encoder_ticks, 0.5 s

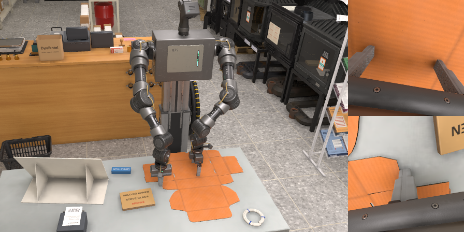R joints 69 8 -125 45 -48 9 -43, 584 -207 834, 0 -1 -100, 1 -100 1, 0. L joints 65 -5 -116 60 -57 -10 68, 475 20 835, 0 0 -100, 100 1 0, 110. Torso joints 930. Base. Camera 2012 -448 2162, -84 18 -52, 18 98 4
2838,2136,621,2561,1497,2151,1560,0,2793,1995,724,2727,1394,1938,2823,110,930,0,0,2048

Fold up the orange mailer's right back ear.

2904,2149,623,2668,1471,2140,1622,0,2789,1985,693,2709,1420,1956,2826,110,929,0,0,2048
